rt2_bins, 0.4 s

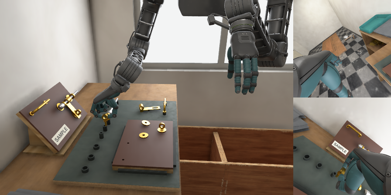R 363 -445 108, 0 0 -100, 1 -100 0, 9, tips 18 30 106, 18 63 108, 7 43 65, -10 41 58. L 494 -10 318, 0 0 -100, -100 0 0, 96, tips 15 12 123, 21 -106 124, 4 -106 125, -13 -107 122. Camera 1132 -194 547, -91 -10 -41, -10 99 -2

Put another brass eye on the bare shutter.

0 133 207 122 128 128 126 255 128 128 128 128 128 128 128 129 125 128 129 127 128 128 128 128 128 128 0 128 128 128 128 128 128 128 128 128 128 128 128
